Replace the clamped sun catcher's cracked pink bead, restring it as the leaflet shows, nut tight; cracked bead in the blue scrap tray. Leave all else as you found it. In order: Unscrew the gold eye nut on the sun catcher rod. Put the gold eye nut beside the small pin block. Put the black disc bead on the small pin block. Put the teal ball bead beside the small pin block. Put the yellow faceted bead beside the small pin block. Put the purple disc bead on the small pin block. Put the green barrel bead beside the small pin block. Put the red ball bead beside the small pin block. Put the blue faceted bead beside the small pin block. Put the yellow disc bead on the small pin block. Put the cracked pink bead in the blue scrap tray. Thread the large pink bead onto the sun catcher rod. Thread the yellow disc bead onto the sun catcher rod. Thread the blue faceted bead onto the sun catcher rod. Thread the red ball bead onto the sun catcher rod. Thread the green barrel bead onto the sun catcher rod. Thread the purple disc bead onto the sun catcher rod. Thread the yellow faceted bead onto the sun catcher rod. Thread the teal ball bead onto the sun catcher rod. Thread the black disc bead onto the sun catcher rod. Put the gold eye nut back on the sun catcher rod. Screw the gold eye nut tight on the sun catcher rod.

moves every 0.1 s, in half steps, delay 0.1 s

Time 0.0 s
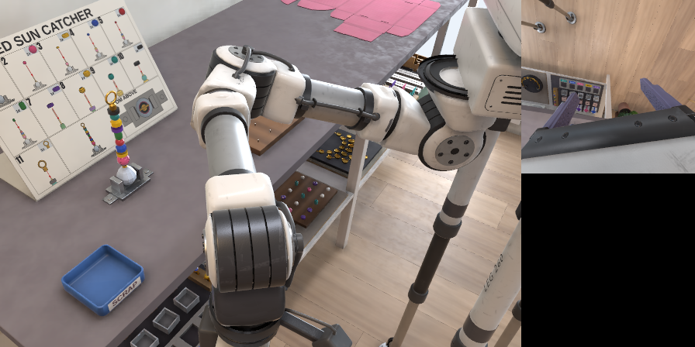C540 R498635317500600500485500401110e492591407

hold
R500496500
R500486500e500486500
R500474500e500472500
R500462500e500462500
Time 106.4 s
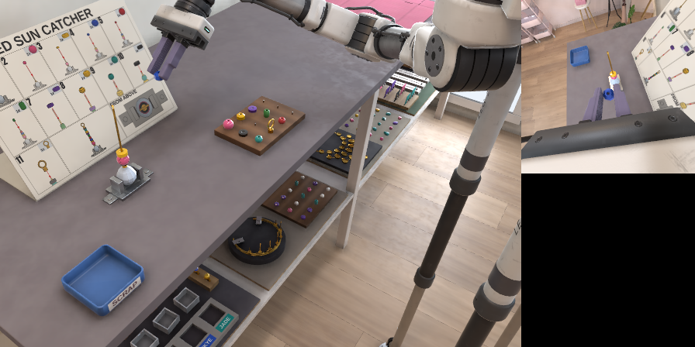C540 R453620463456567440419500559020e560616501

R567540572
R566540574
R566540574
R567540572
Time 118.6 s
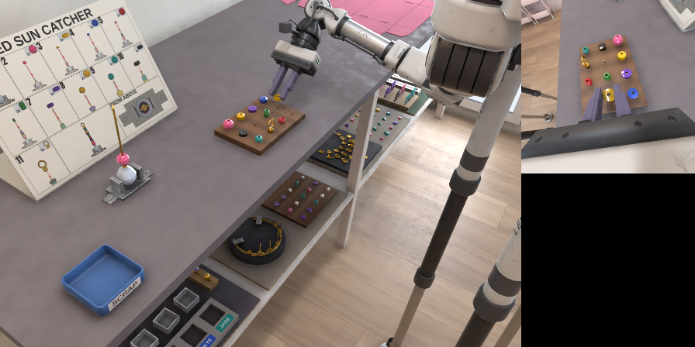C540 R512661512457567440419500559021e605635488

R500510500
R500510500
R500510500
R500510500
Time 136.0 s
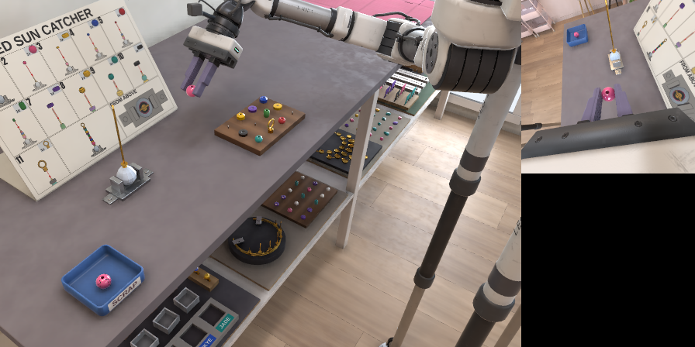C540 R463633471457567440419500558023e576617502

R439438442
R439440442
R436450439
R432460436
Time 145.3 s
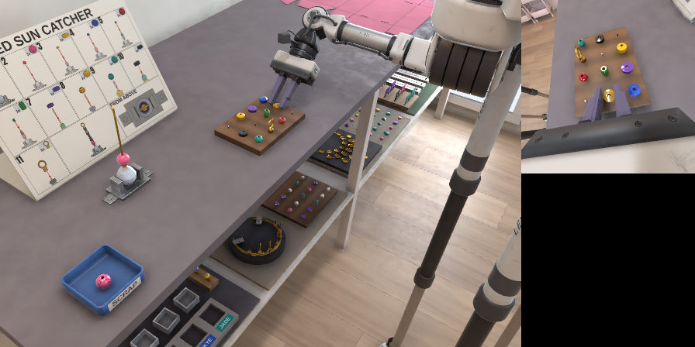C540 R512667512457567440419500558021e609626492

R485430487
R467430472
R449440456
R436450444
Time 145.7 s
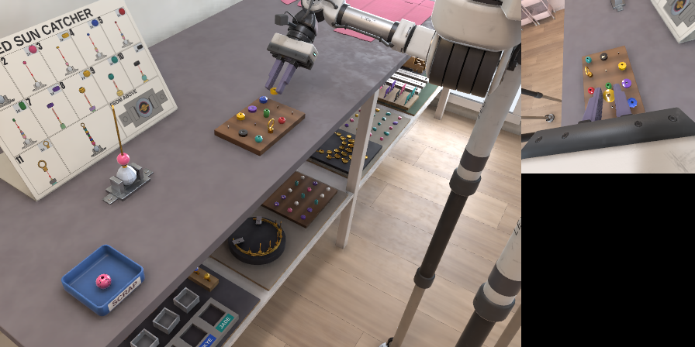C540 R508653509457567440419500558021e609621494

R432456438
R430458437
R429458439
R430458437
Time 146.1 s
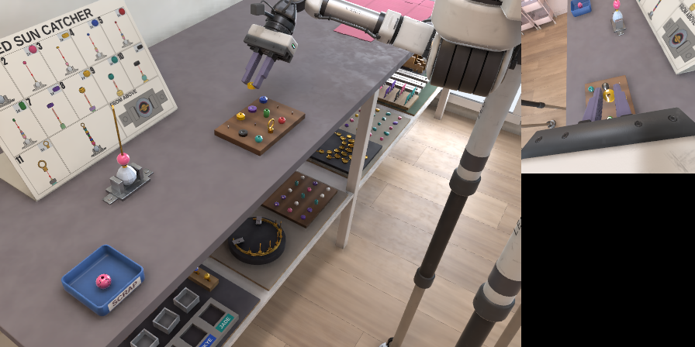C540 R494643496457567440419500558021e602619498

R428458437
R428458437
R430458437
R430458437
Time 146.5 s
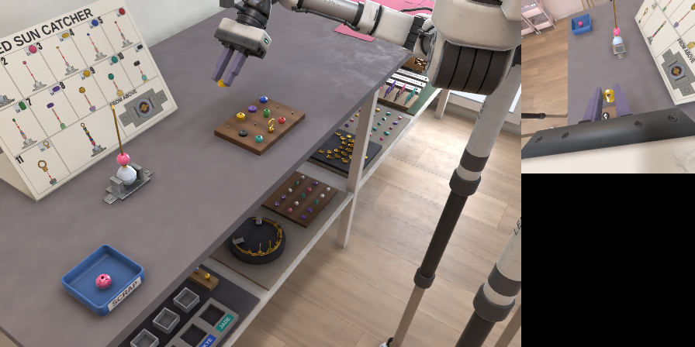C540 R478634482457567440419500558021e590615502

R430458437
R429458439
R429460439
R430460437
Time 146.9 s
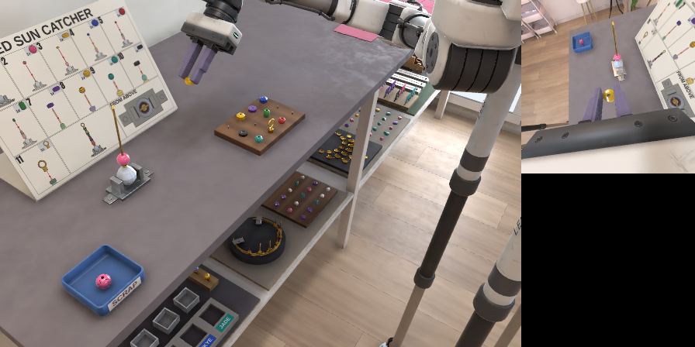C540 R463624468457567440419500558021e576609505

R428460437
R426468436
R428476437
R433486440
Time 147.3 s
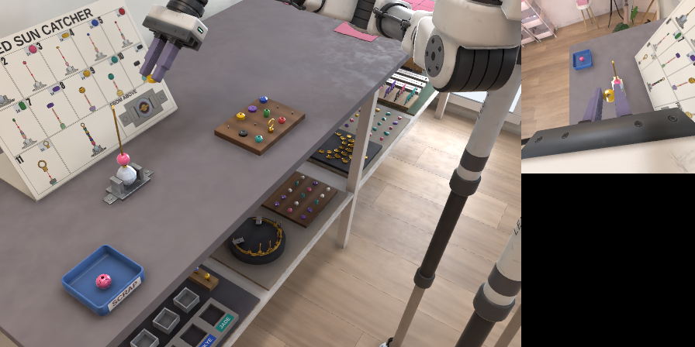C540 R447616453457567439419500558021e558602504

R441496447
R455512462
R472524476
R487526487
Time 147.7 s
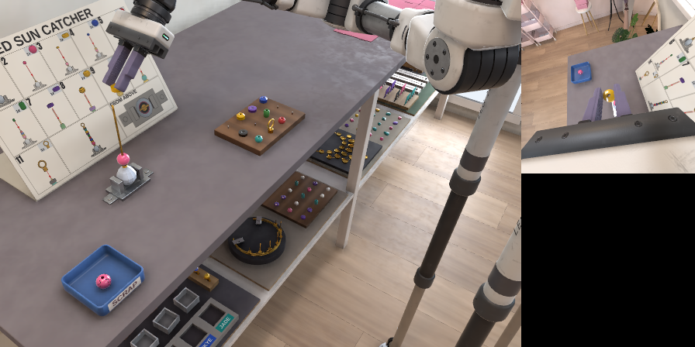C540 R434616442457567439419500558021e544599501

R497520497
R500510500
hold
hold
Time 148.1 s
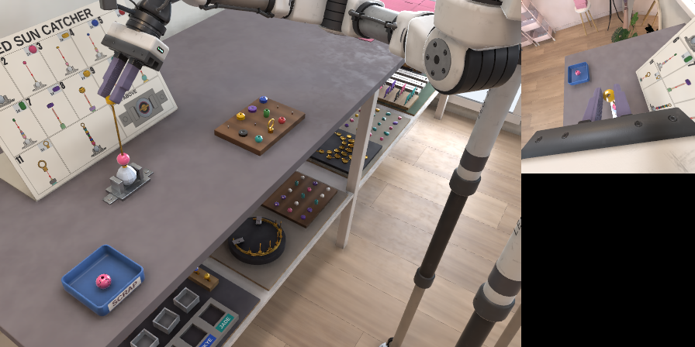C540 R432620440457567439419500558021e543601500

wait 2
R500502500
R498506499
R498508499
R501510498
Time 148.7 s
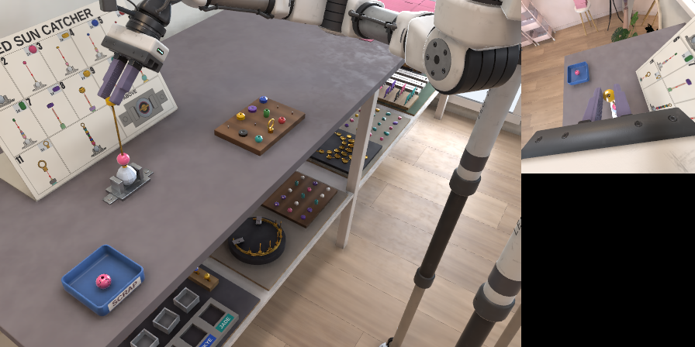C540 R432621440457567439419500558021e543601500

R501510498
R500508500
R499508502
R500508500
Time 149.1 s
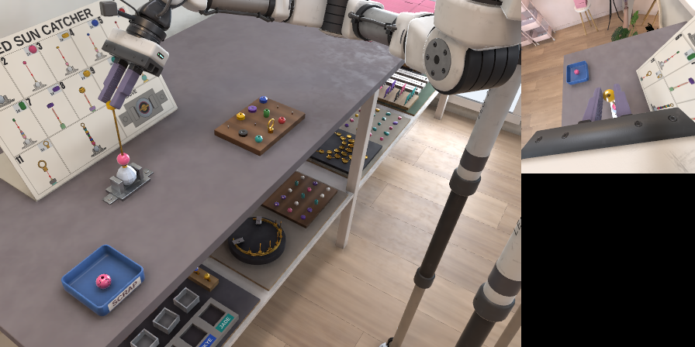C540 R432622440457567439419500558021e543602500

R500506500
hold
hold
hold
R500512500
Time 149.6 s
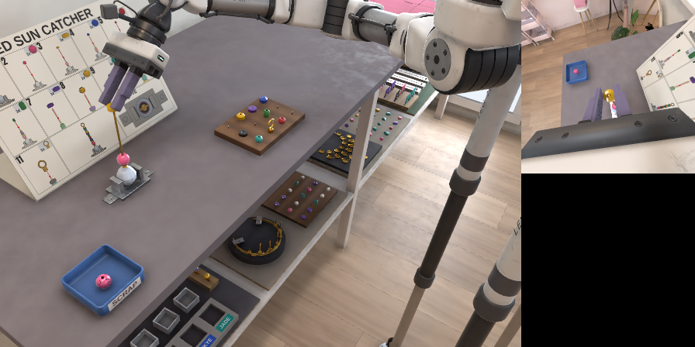C540 R432624440457567439419500558021e544603500

R500530500
R500554500
R500572500
R500578500
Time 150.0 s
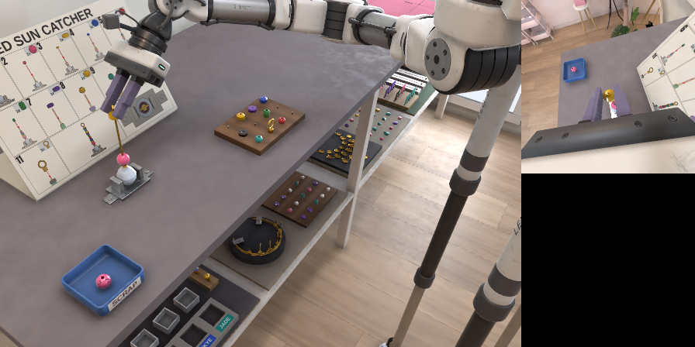C540 R432630440457567439419500558021e544606499

R502576501
R502560501
R502544501
R500530500
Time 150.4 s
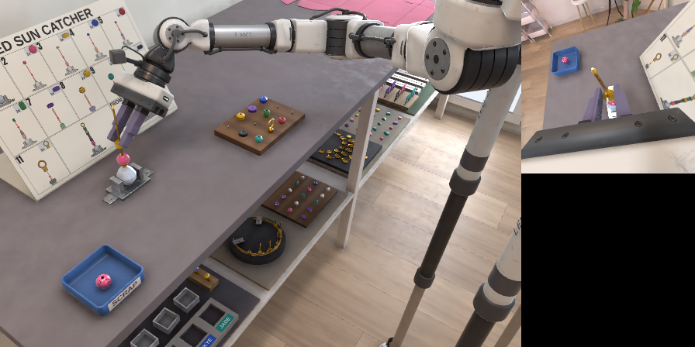C540 R432646440457567439419500558021e546615497

R500520500501500498513
hold
hold
hold
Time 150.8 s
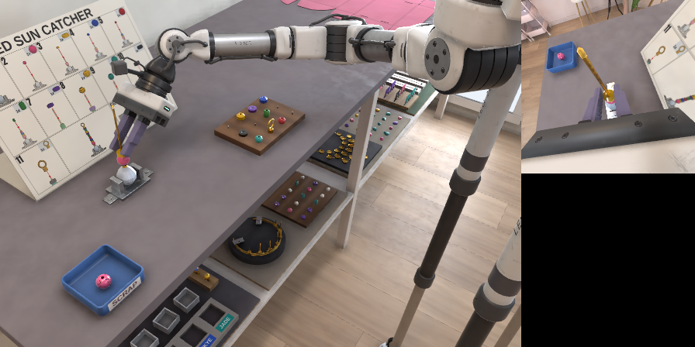C540 R432650440457567439419501558026e546616496

hold
hold
R507498511
R517498525
R533494542
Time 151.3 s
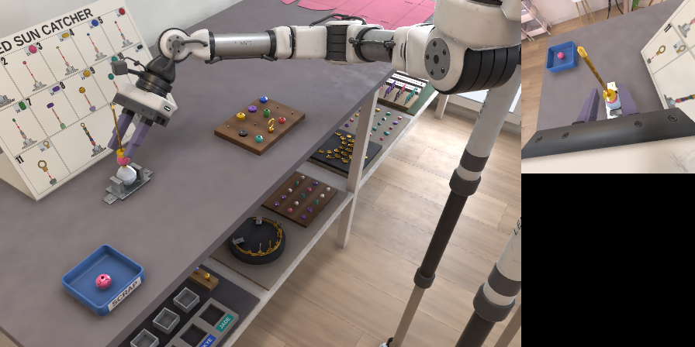C540 R433650441457567440419501558034e547616496

R544494558
R550494567e559510513
R554496568
R561498570500500500500
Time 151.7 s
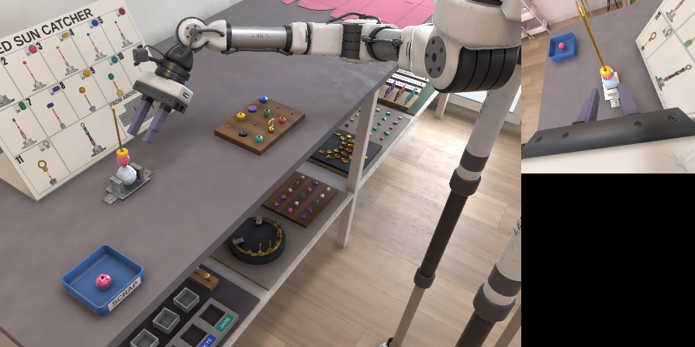C540 R442649453457567440419500559034e557617499

R566500574
R570504575
R573506574
R573506574
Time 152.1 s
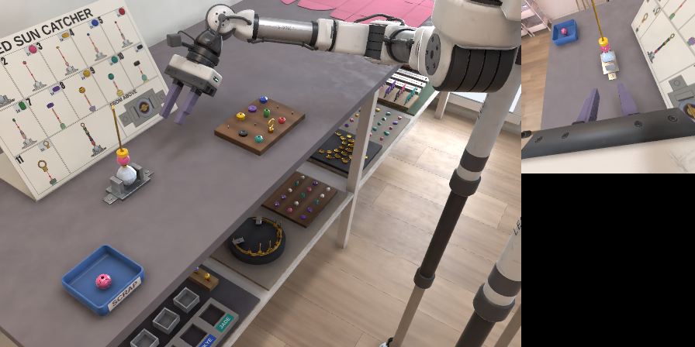C540 R456649469456567440419500559034e572619501

R573506574
R573506574
R571506573
R570506575
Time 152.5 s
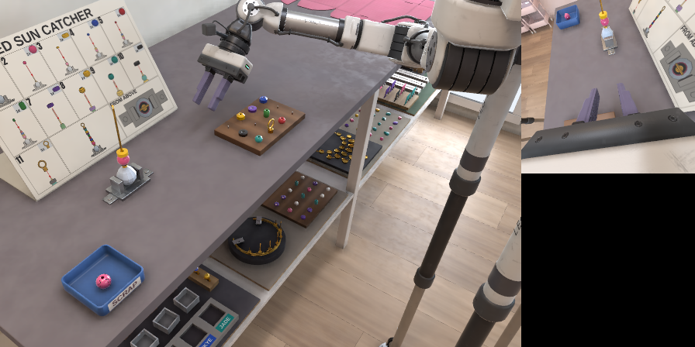C540 R472650486457567440419500559034e586619501

R572506576
R573506574500500500500
R571506573
R568510570
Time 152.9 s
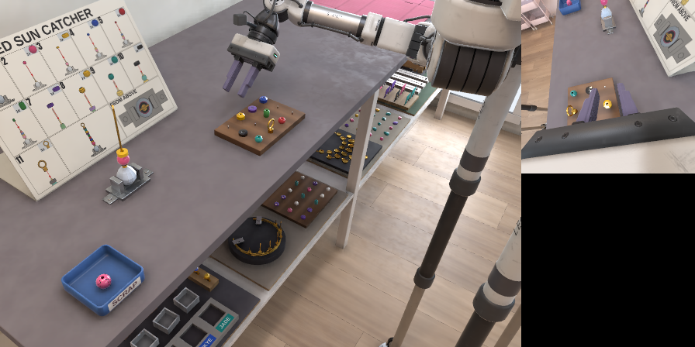C540 R488652502456567440419500559034e596619499

R561518564
R546530546
R530538531
R518532516
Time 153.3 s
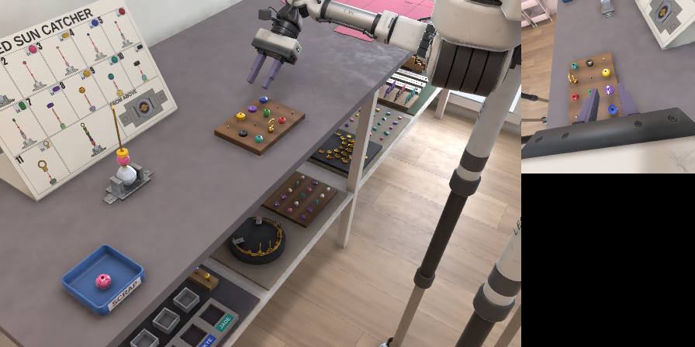C540 R501655516456567440419500559034e600618498

R508522509
hold
hold
R500500500
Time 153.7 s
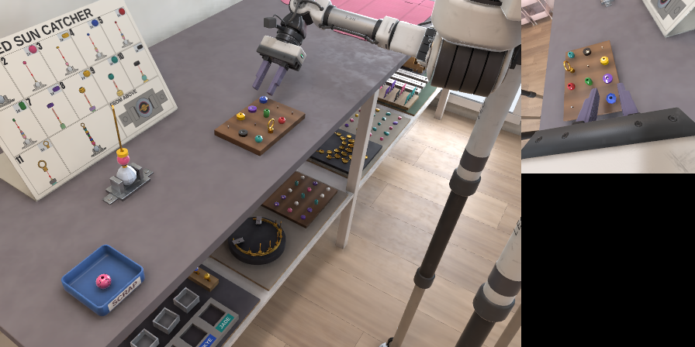C540 R503661518457567440419500559034e600620498

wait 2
R500508500
R500516500
R499524502
R499526502
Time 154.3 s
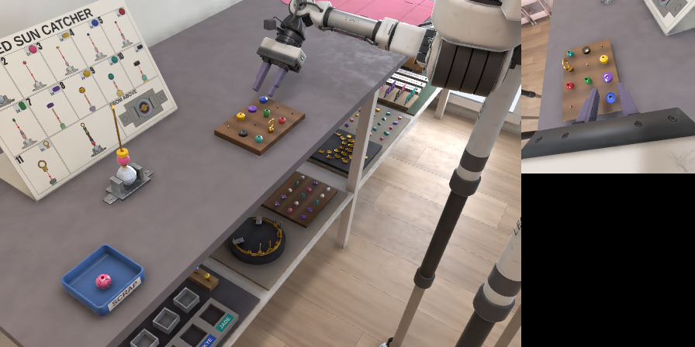C540 R503662518457567440419500559034e600621498

R500522500
R501514498
R500506500
R500502500
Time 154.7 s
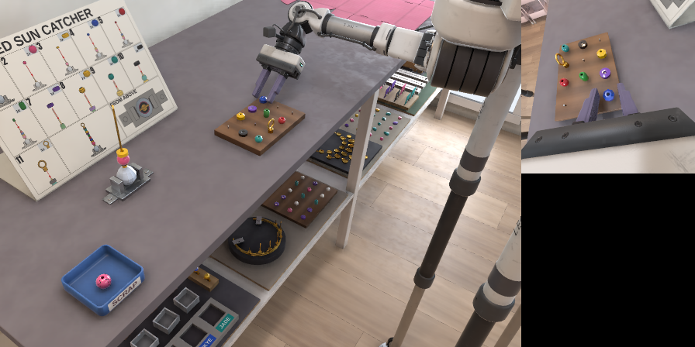C540 R503667518457567440419500559034e599622497

hold
R500500500500500500466
hold
hold
hold
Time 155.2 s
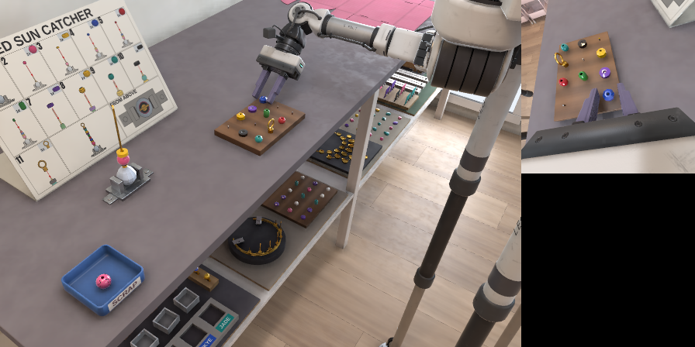C540 R503667519457567440419500559032e599622497

hold
hold
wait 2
R500486500
R500470500
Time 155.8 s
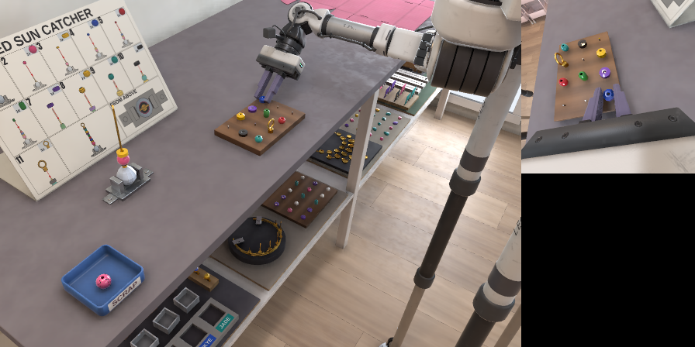C540 R503667519457567440419500559020e599622497

R496448494
R488432486
R470432469
R455440452
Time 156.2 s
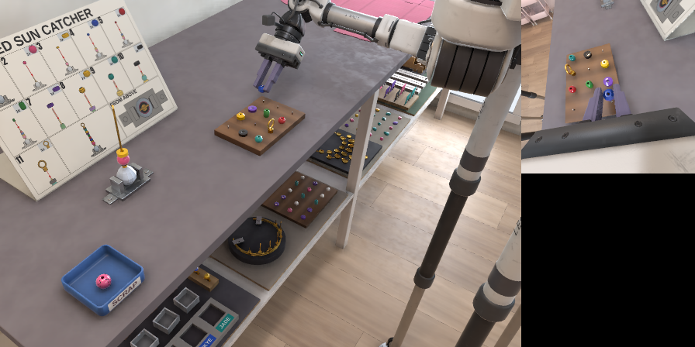C540 R502657517457567440419500559020e600618498

R444450438
R439454434
R436456431
R436458431
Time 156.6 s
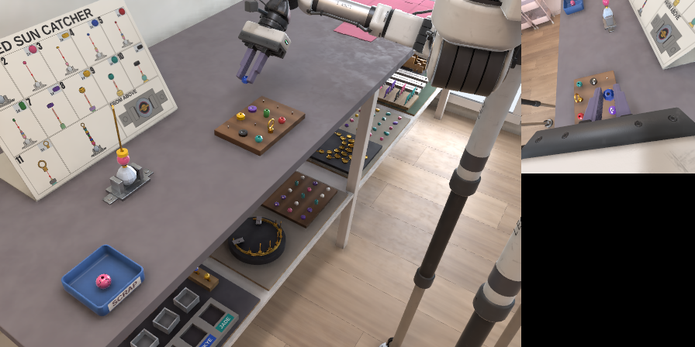C540 R490645504457567440419500559020e597615500

R436460431
R438458433
R438458433
R436458431
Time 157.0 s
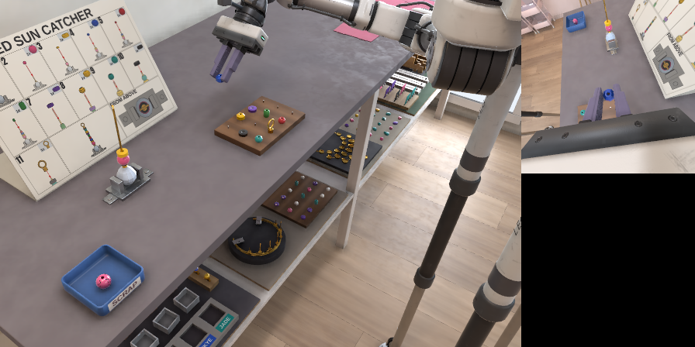C540 R476636489457567440419500559020e589612503

R436458431
R436458431
R438458432
R438458432
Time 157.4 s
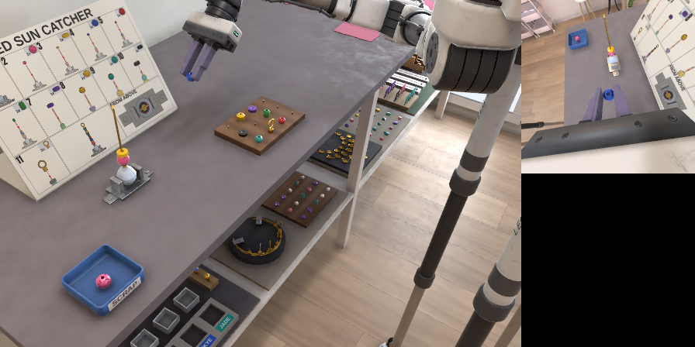C540 R463627474457567440419500559020e577607505

R436460431
R436462431
R434468430
R434476430
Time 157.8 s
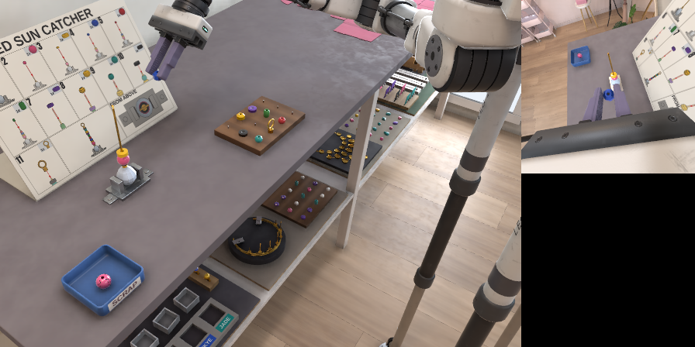C540 R449618458457567440419500558020e562601505

R441486435
R449498443
R460512460
R475524473
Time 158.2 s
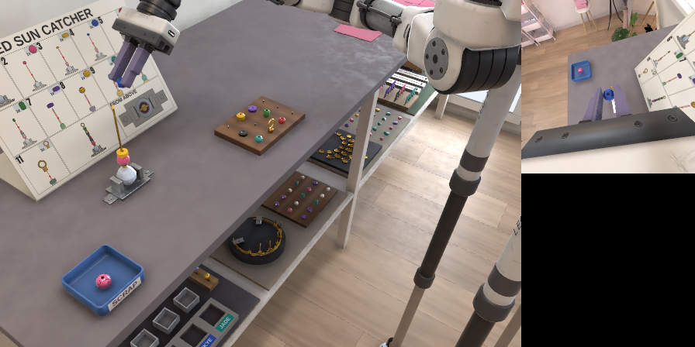C540 R436614444457567440419500558020e547596502

R488526486
R497520497
R500510500
hold
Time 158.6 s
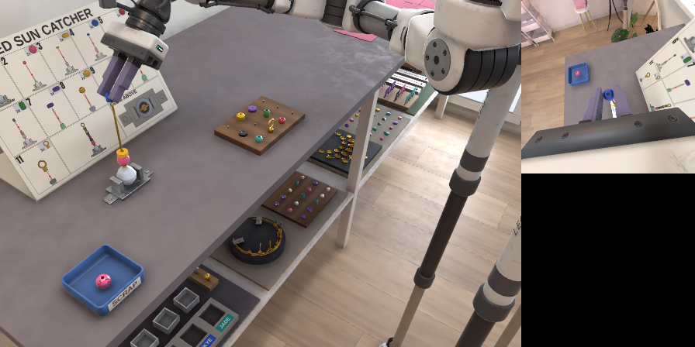C540 R432619440457567440419500559020e543598501

hold
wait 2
R500502500
R500504500
R501508503
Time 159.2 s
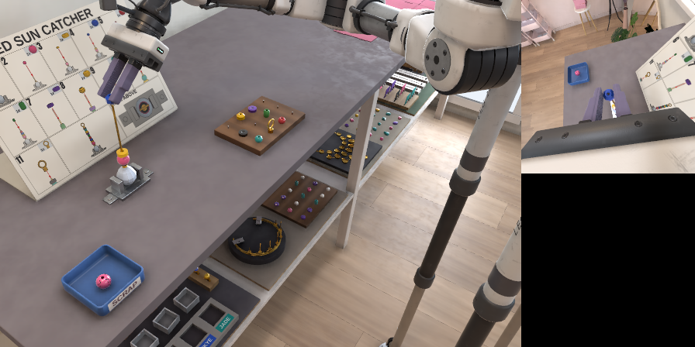C540 R432620440456567440419500559020e544599500

R501510503
R500508500
R500508500
R500508500
